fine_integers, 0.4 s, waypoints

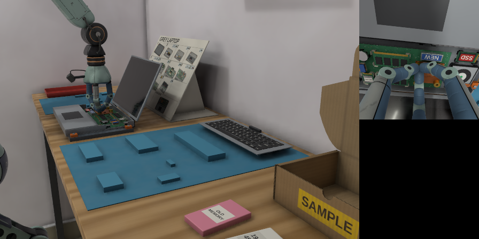R 360 16 41, -1 0 -100, 41 91 0, 0, tips 0 -8 145, 8 4 145, -6 4 145. Base. Camera 100 -1183 345, 41 87 -28, 90 -43 -2
36023,1554,4117,-6549,-30661,50,33,0,-848,14504,815,388,14519,-603,352,14471,0,0,0

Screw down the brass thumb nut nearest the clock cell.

35991,1581,3825,-20083,-24103,21,0,0,-5,14091,-367,-208,13812,517,-264,13766,6,-3,-2
